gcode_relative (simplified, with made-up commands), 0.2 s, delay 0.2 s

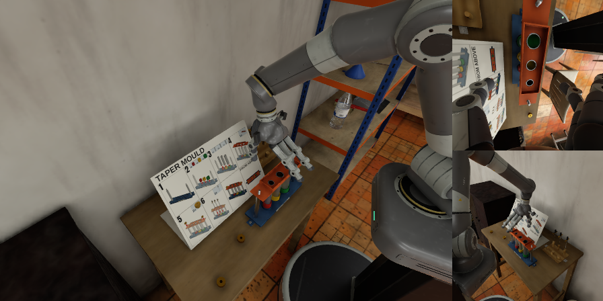R 473 -19 222, -24 8 -97, -91 32 25, 134, tips 0 -80 176, 30 125 157, 0 77 178, -30 124 157. Base. Camera 380 552 822, 30 -65 -69, -91 -41 -1

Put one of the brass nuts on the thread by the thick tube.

G91 G1 X1.1 Y27.7 Z-2.4 A0.1 B-1.1 C4.1 S104.8
M100 (thumb) 0.0 4.2 0.8
M100 (middle) 0.0 -8.4 0.1
